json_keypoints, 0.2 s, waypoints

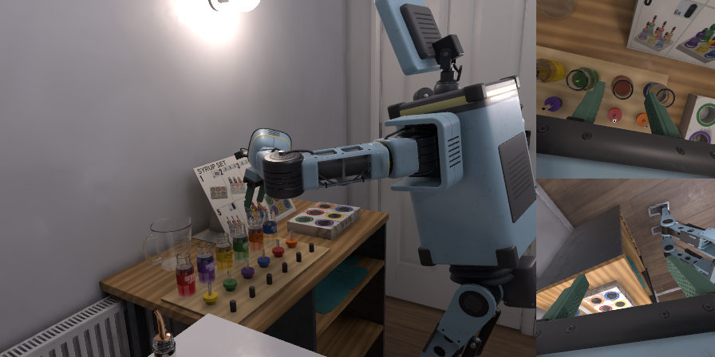R 312 -393 1096, 2 25 -97, -100 8 0, 110. L 517 330 1042, 33 4 -94, 12 -99 0, 56. Base. Camera -428 1278 1470, 66 -71 -26, -74 -67 -5
{"right": {"points": [310.0, -423.7, 1211.8, 377.2, -398.7, 1095.7, 247.7, -388.0, 1095.8]}, "left": {"points": [477.1, 324.4, 1155.1, 521.7, 291.8, 1041.9, 512.2, 367.5, 1042.1]}, "base": [0.0, 0.0, 0.000]}

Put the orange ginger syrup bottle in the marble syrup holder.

{"right": {"points": [309.9, -424.1, 1211.9, 377.1, -399.1, 1095.8, 247.6, -388.3, 1095.9]}, "left": {"points": [476.8, 325.9, 1128.1, 521.2, 292.9, 1015.0, 511.7, 368.6, 1014.9]}, "base": [0.0, -0.1, 0.000]}
